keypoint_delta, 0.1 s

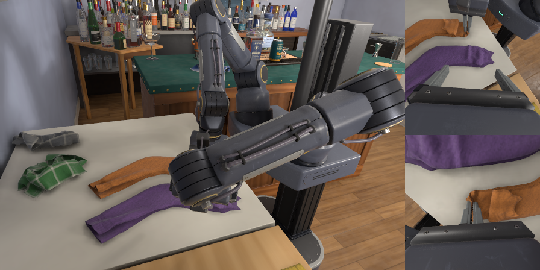R 32 506 683, -6 100 1, -99 -6 14, 4. L 26 421 467, 12 74 66, 98 0 -18, 110. Base. Camera 1301, 2 49 87, 100 -4 0

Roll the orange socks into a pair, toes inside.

R498500501507499499498499500 L500500500 B500500500
